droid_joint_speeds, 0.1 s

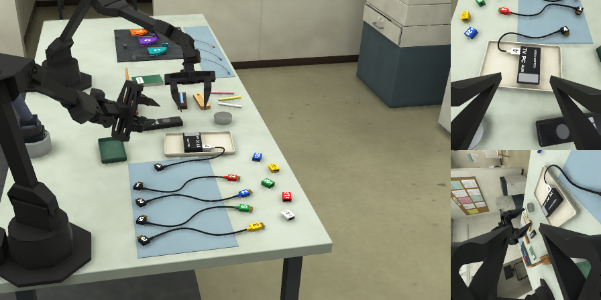R joints 57 -10 140 -134 24 57, 335 -152 167, 72 59 -37, -32 -18 -93, 38. L joints 39 39 65 37 56 110, 462 7 95, -2 -63 -77, -100 6 -3, 66. Camera 245 -1494 827, 18 85 -50, 98 -20 2

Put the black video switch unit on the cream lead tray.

done
